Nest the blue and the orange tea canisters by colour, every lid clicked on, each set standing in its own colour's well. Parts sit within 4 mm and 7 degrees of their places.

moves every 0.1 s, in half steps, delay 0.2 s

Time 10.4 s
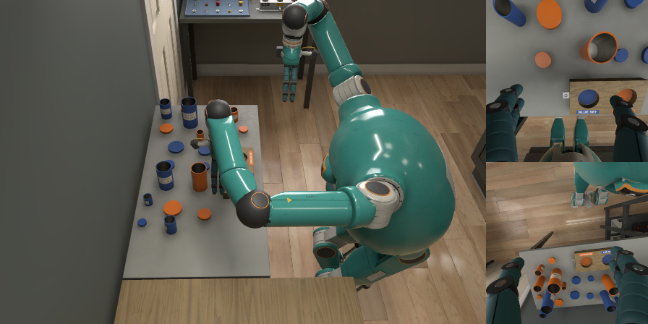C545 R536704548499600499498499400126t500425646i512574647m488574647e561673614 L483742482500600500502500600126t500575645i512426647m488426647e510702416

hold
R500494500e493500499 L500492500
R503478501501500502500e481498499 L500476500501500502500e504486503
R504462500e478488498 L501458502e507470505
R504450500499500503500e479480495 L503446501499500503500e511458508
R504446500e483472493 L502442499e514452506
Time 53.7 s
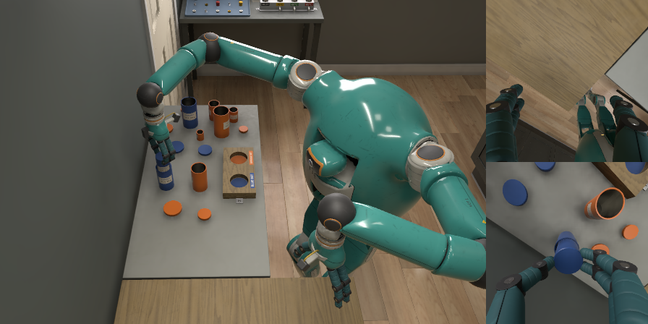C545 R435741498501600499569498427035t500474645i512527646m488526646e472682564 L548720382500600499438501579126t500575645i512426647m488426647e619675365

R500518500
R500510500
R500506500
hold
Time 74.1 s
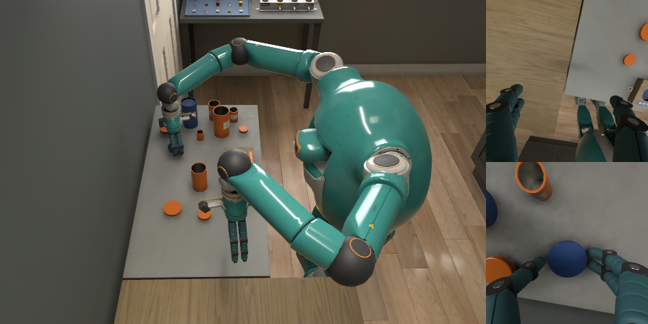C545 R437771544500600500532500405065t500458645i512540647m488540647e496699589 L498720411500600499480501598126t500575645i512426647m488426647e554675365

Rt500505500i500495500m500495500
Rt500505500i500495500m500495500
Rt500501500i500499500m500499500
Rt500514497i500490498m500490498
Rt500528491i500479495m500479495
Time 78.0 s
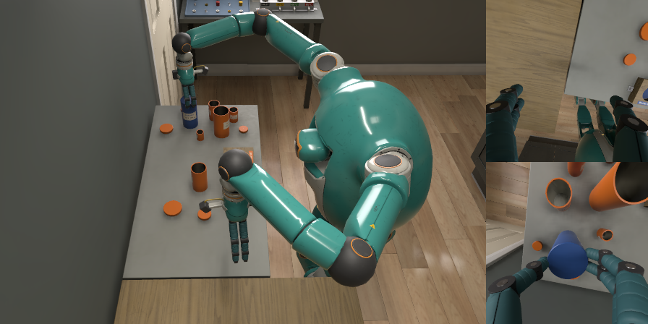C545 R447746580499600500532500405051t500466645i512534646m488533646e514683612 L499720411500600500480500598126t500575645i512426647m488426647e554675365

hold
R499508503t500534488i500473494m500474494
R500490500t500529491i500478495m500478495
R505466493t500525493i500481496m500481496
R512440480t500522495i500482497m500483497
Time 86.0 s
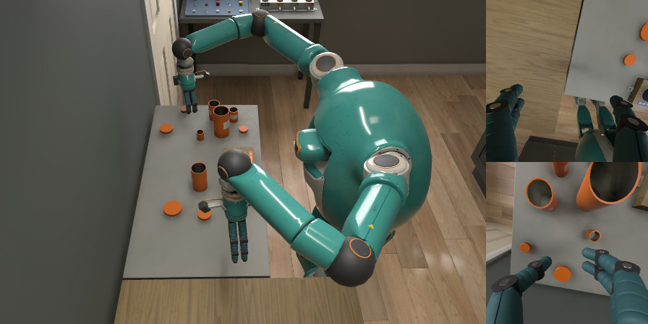C545 R448748575501600499532499405045t500468645i512531647m488531647e513684611 L498720411500600499480501598126t500575645i512426647m488426647e554676365

R474552571
R481548553
R488538533
R495528516502500504500
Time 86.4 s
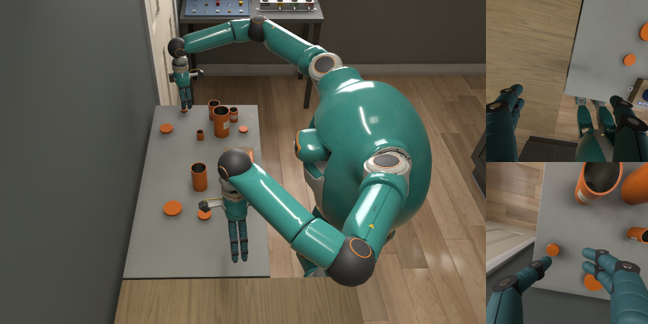C545 R441759594501600499532499405045t500468645i512531647m488531647e512690610 L498720411500600499480501598126t500575645i512426647m488426647e554675365

R498516505
R498506501
hold
R500502500
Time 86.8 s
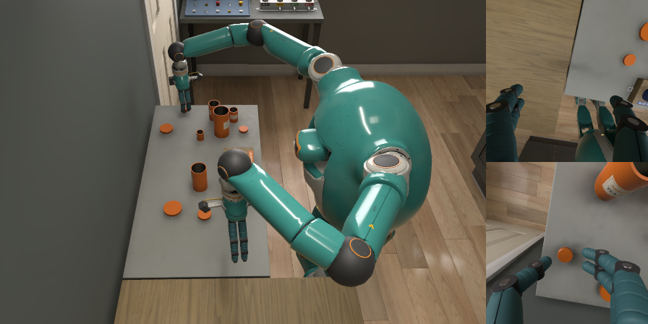C545 R439765599500600500532500405045t500468645i512531647m488531647e512693610 L498720411500600499480501598126t500575645i512426647m488426647e554675365

hold
hold
R499514503t500504500i500496500m500496500
R496528505i500495500m500495500e492508493
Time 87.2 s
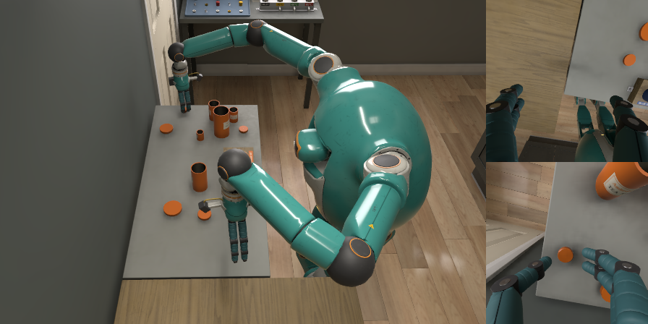C545 R439766599500600500532500405045t500468645i512531647m488531647e512693610 L498720411500600499480501598126t500575645i512426647m488426647e554675365

R497530504t500505500i500495500m500495500
R496518502t500504500i500495500m500495500
R499510503t500504500i500495500m500495500
R500504500t500504500i500495500m500495500
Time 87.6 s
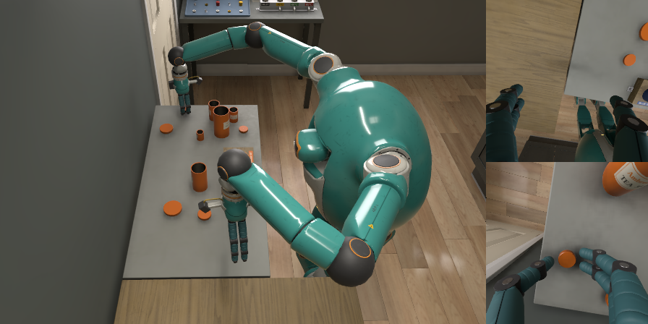C545 R438771599500600500532500405036t500472645i512526647m488526647e511695609 L498720411500600499480501598126t500575645i512426647m488426647e554676365

Rt500504500i500495500m500495500
Rt500504500i500495500m500495500
Rt500504500i500495500m500495500
Rt500504500i500495500m500495500
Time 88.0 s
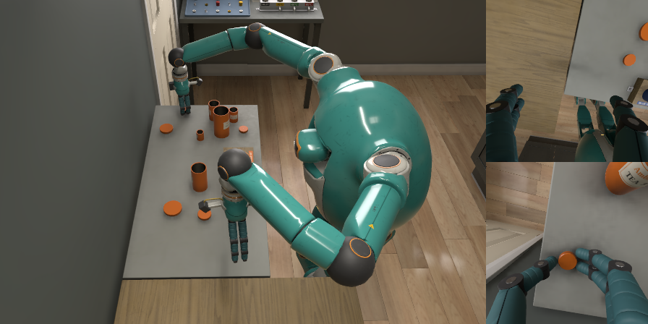C545 R438772599500600500532500405026t500477645i512520647m488521647e510695609 L498720411500600499480501598126t500575645i512426647m488426647e554675365

Rt500499500i500495500m500495500
Rt500506498i500495498m500495498
R502498499t500520492i500485494m500485494
R504484491t500533483i500478489m500477489
R507468480t500534481i500476488m500475488
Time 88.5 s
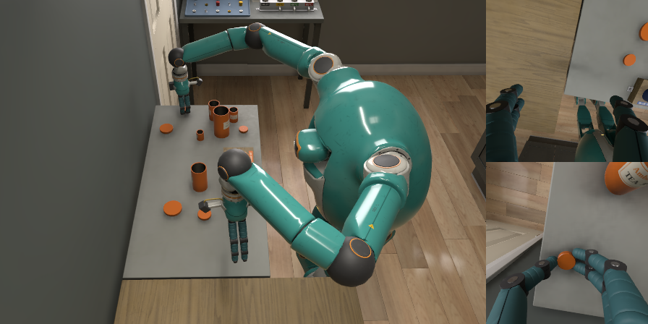C545 R438772599500600500532500405020t500478645i512516647m488516647e510695609 L498720411500600499480501598126t500575645i512426647m488426647e554675365

R517460459t500534481i500474487m500474487
R529458437t500532482m500473487
R537460421
R540468410499500498500
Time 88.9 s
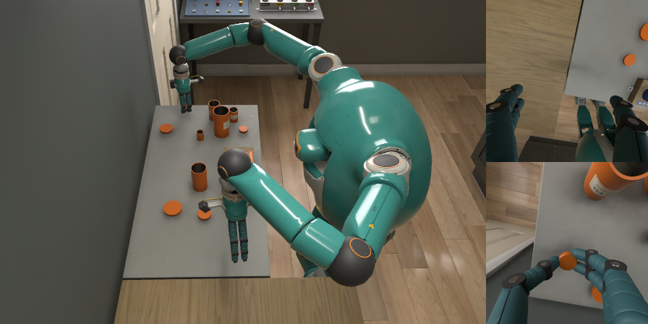C545 R441765593500600500532500405017t500482644i512515646m488516646e512692610 L498720411500600499480501598126t500575645i512426647m488426647e554675365

R542474405e498482496
R541480408e494484492
R536488419
R531498431
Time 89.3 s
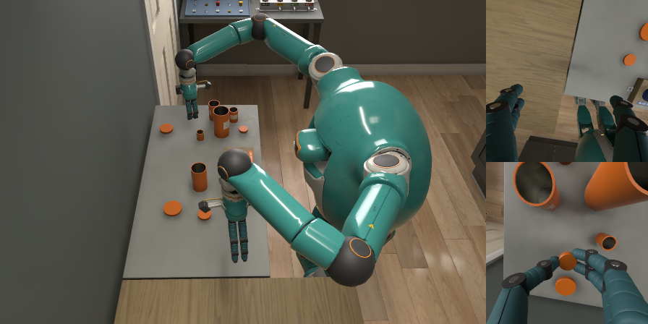C545 R450758573500600500532500405017t500482644i512515646m488516646e514687611 L498720411500600499480501598126t500575645i512426647m488426647e554675365

R524506451
R513508470
R506508486
R502506495
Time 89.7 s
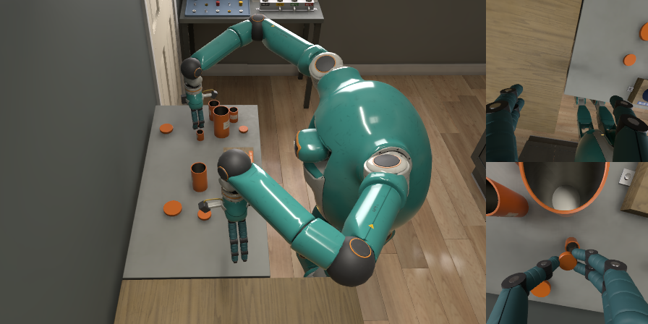C545 R456758560500600500532500405017t500482644i512515646m488516646e511687609 L498720411500600499480501598126t500575645i512426647m488426647e554675365

hold
R500502500
hold
hold
hold
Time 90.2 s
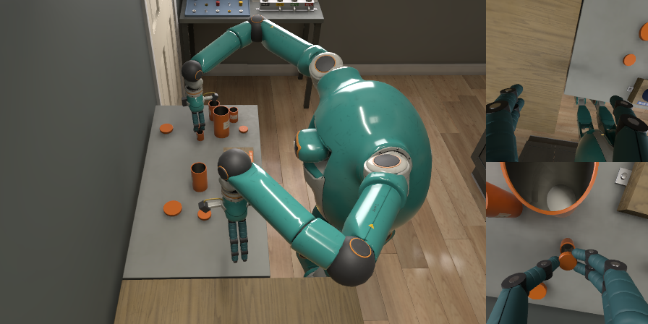C545 R457759558500600500532500405017t500482644i512515646m488516646e511688609 L498720411500600499480501598126t500575645i512426647m488426647e554675365

R505508502
R511514503
R511516503
R507516501
R503516501
